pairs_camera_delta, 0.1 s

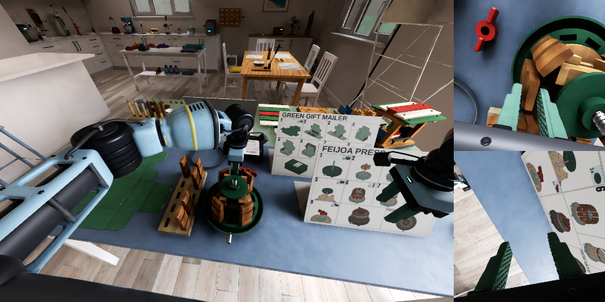R 411 145 386, 1 74 67, 33 -64 70, 48. L 34 65 570, 1 74 67, -13 67 -73, 21. Base. Camera 587, 0 -74 -67

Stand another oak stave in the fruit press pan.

R: position x=+0 y=+0 z=+0 | L: position x=-18 y=-21 z=-33 rotation rx=+0.0 ry=-6.4 rz=-5.8 | base forward=+0 left=+0 turn_left=+0.0
